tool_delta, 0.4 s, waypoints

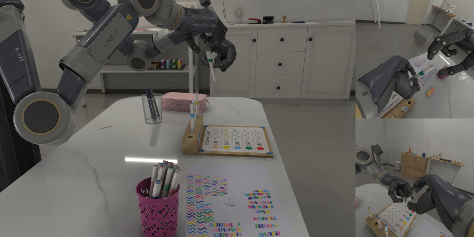R 73 77 812, 26 77 59, 92 -39 10, 38, tips 15 21 124, 24 73 125, 6 73 126, -10 40 65, -22 39 59. L 90 146 849, -49 60 -64, -84 -13 53, 1, tips 18 -34 106, 19 -55 109, 7 -45 64, -10 -43 57, -22 -42 52. Base. Camera 404, -1 33 95, 100 3 0

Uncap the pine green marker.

R499500471500500500502t500499500i500501500m500501500r500500500l501500501 L500500500500500500499t500496498i501506497m500501500r500500500l501500499
